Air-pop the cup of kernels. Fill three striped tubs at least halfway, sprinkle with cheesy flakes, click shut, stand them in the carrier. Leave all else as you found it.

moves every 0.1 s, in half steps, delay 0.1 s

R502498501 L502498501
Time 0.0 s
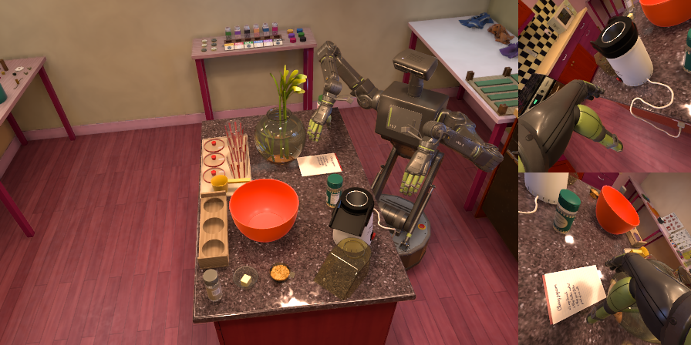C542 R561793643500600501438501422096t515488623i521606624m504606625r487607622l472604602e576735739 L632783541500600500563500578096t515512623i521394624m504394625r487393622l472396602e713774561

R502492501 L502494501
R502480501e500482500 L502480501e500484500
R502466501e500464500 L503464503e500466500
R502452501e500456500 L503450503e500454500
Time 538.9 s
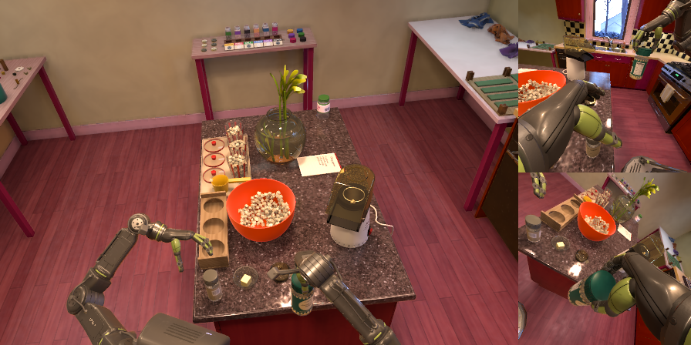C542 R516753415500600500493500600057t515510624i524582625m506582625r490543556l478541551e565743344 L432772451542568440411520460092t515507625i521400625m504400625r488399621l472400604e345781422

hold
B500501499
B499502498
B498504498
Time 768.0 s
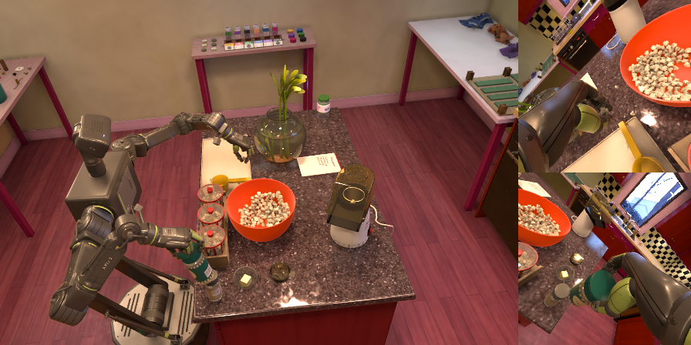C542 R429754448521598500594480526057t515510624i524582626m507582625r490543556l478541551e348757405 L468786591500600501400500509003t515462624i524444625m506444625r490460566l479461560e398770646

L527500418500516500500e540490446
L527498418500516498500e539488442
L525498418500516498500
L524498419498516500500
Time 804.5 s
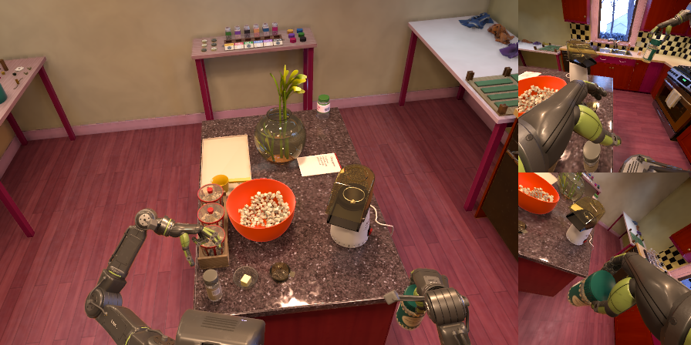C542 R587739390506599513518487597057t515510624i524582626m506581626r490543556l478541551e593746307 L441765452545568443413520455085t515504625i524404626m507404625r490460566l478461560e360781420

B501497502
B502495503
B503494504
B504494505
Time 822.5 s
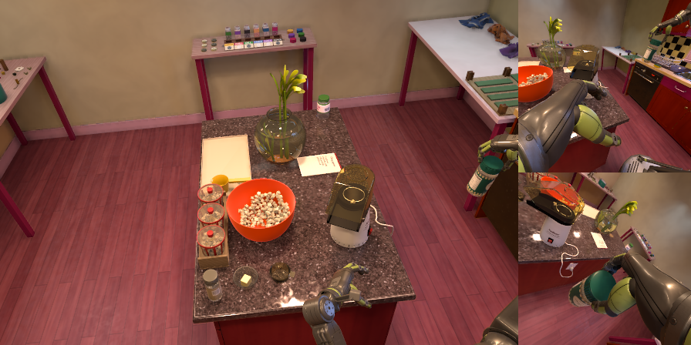C542 R688739513492599511423487562057t515510624i524582626m506581625r490543556l478541551e763746478 L563765415572568512498520402085t515504625i524404626m507404625r490460566l478461560e552781330

B501490508
B501491507
B501492507
B501493506
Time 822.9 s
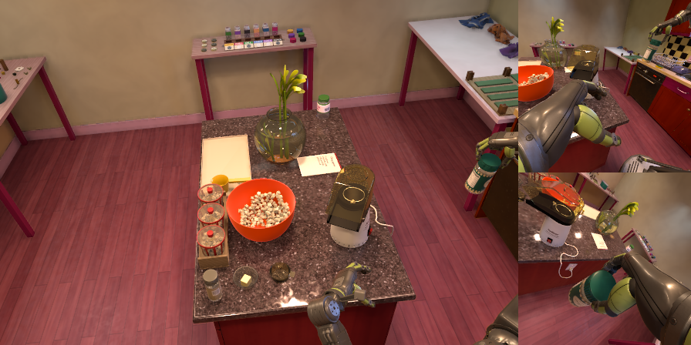C542 R687739517492599511422487561057t515510624i524582626m506581625r490543556l478541551e764746483 L566765416572568514500520402085t515504625i524404626m507404625r490460566l478461560e556781330

Rt503535493i499484498m500483496 B501495505
B501496504
hold
B500498501
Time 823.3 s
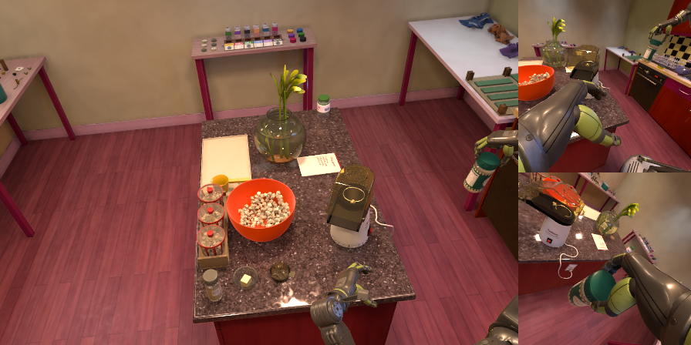C542 R687739519491599511421487559057t515510624i524582626m507582625r490543556l478541551e764746487 L567765416572568515501520402085t515504625i524404626m507404625r490460566l478461560e559781329

Rt503534493m499483496
B500498502
B500497503
B501495505
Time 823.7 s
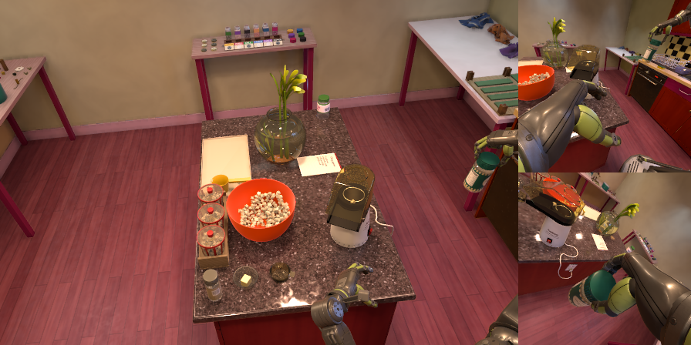C542 R687739519491599511420487559057t515510624i524582626m506581625r490543556l478541551e764746487 L567765415572568515502520402085t515504625i524404626m507404625r490460566l478461560e559781329

B501494505
B501492506
B501491507
B502491508
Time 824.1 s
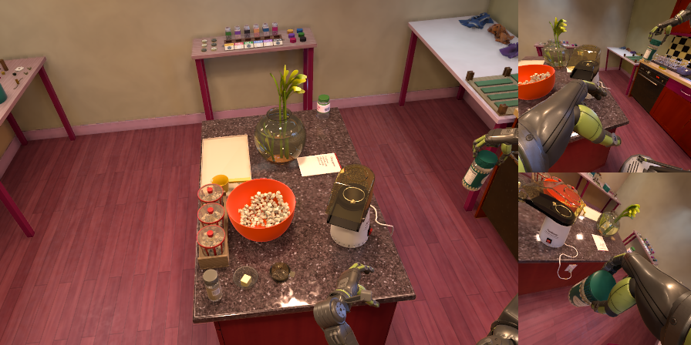C542 R686739521491599511419487558057t515510624i524582626m506581625r490543556l478541551e764746490 L568765416571568516503520402085t515504625i524404626m507404625r490460566l478461560e562781329

B502491509
B501490509
B501490509
B501490508
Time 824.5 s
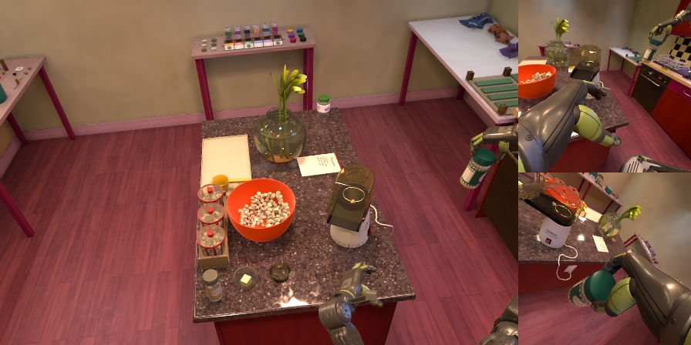C542 R686739524491599511418487556057t515510624i524582626m506581625r490543556l478541551e764746496 L570765416571568518506520402085t515504625i524404626m507404625r490460566l478461560e566781329

B502490508
B501491508
B501492507
B501493506
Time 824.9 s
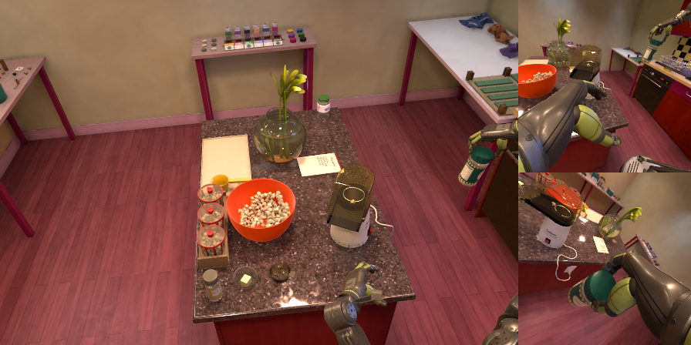C542 R685739528491599510417487554057t515510624i524582626m506581625r490543556l478541551e764746501 L573765416570568520508520402085t515504625i524404626m507404625r490460566l478461560e571781330

B501494505
B501496504
B500498502
hold
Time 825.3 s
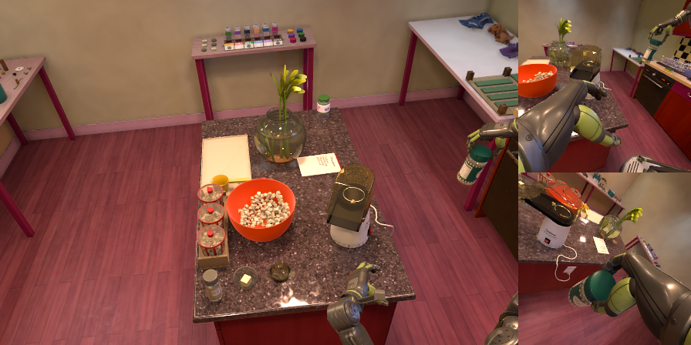C542 R685739529490599510416487552057t515510624i524582626m506581625r490543556l478541551e764746504 L574765417570568521510520402085t515504625i524404626m507404625r490460566l478461560e573781330

B500499501
B501498502
B501496503
B501495504
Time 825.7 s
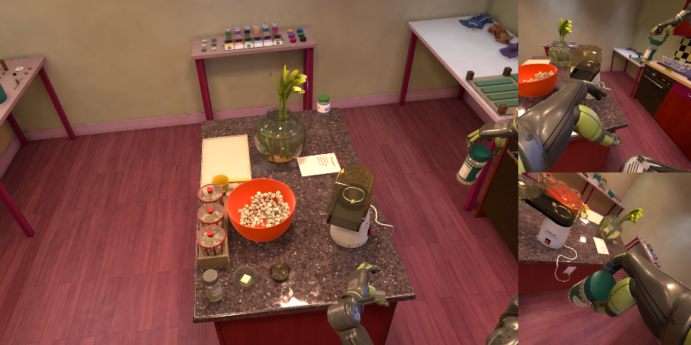C542 R685739529491599510416486552057t515510624i524582626m506581625r490543556l478541551e764746505 L574765416570568521510520403085t515504625i524404626m507404625r490460566l478461560e574781330

B501494505
B501493506
B501491507
B501490508
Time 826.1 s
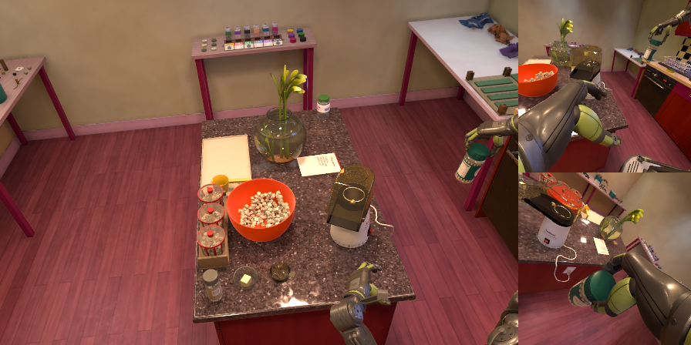C542 R684739532490599510415487551057t515510624i524582626m506581625r490543556l478541551e764746508 L575765417570568522512520403085t515504625i524404626m507404625r490460566l478461560e576781330

B501490509
B501490509
B502490509
B502490508
